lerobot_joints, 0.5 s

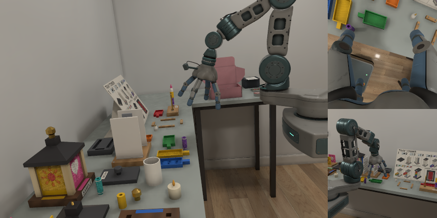R joints 42 -31 -14 138 -4 38 104, 490 -152 169, 31 0 -95, -36 -93 -12, 160, tips 0 -93 157, 93 0 158, 0 93 158, -93 0 158. Torso joints 574. Base. Camera 444 949 431, 18 -95 -25, -98 -16 -11
{"j1.pos": 42.1, "j2.pos": -30.6, "j3.pos": -14.1, "j4.pos": 138.4, "j5.pos": -4.3, "j6.pos": 37.6, "j7.pos": 103.9, "grip.pos": 100, "thumb_x.pos": 0.0, "thumb_y.pos": -93.4, "thumb_z.pos": 157.5, "index_x.pos": 93.2, "index_y.pos": 0.0, "index_z.pos": 157.6, "middle_x.pos": 0.0, "middle_y.pos": 93.2, "middle_z.pos": 157.6, "ring_x.pos": -93.2, "ring_y.pos": 0.0, "ring_z.pos": 157.6, "t1.pos": 574.3, "forward.pos": 0.0, "left.pos": 0.0, "turn_left.pos": 0.0}

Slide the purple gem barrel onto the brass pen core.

{"j1.pos": 56.4, "j2.pos": -55.4, "j3.pos": -10.6, "j4.pos": 136.1, "j5.pos": -4.0, "j6.pos": 31.6, "j7.pos": 115.6, "grip.pos": 100, "thumb_x.pos": 0.0, "thumb_y.pos": -93.3, "thumb_z.pos": 157.6, "index_x.pos": 93.1, "index_y.pos": 0.0, "index_z.pos": 157.6, "middle_x.pos": 0.0, "middle_y.pos": 93.1, "middle_z.pos": 157.6, "ring_x.pos": -93.1, "ring_y.pos": 0.0, "ring_z.pos": 157.6, "t1.pos": 574.6, "forward.pos": 0.0, "left.pos": 0.0, "turn_left.pos": 0.0}
